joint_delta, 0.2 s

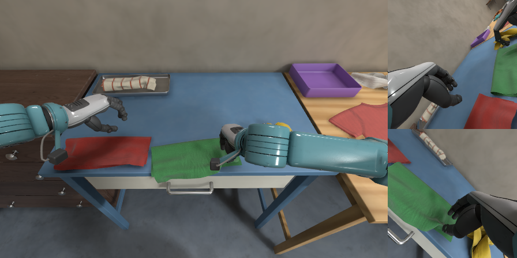R joints 73 37 -80 126 28 -89 78, 480 -94 830, 5 1 -100, 99 11 5, 26, tips 15 26 124, 21 68 125, 4 67 125. L joints 103 73 -108 125 34 -22 53, 529 211 906, 35 -24 -91, -74 52 -42, 22, tips 15 -28 125, 21 -65 125, 4 -66 125. Torso joints 219. Base. Head 0 49. Camera 184 0 1269, 66 0 -75, 0 -100 0

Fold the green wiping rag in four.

R506516506528470498502501t500499500i500500500m500500500 L500500500500500499500499i500500500m500500500 B500500500 E500499
